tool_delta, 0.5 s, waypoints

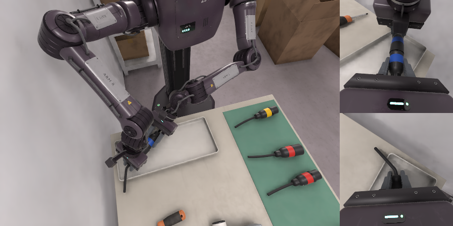R -210 723 170, -31 93 -20, -76 -11 64, 23. L -130 717 265, -57 55 -60, -77 -11 63, 35. Camera 757, -6 87 48, 100 7 0

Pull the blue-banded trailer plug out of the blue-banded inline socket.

R510502504500502501477 L494498495499502501465
